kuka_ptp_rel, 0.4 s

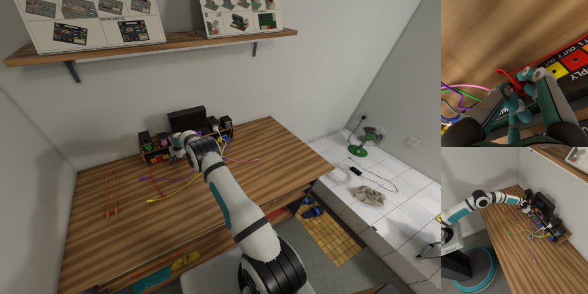R joints -7 70 55 -5 30 9, 864 88 41, 43 1 -90, 90 2 43, 39, tips 0 28 100, 21 -7 147, 16 22 146, -17 22 146, -21 -7 147. Torso joints 714. Base. Camera 19 154 866, 67 -30 -68, -41 -91 0

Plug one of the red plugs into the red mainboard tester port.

PTP_REL {A1 -0.06, A2 -1.31, A3 4.65, A4 -1.76, A5 -6.13, A6 1.71}
GRIP(45.0)
SET_middle({middle_x -0.3, middle_y 1.0, middle_z 0.8})
SET_ring({ring_x 2.0, ring_y 0.6, ring_z 1.5})
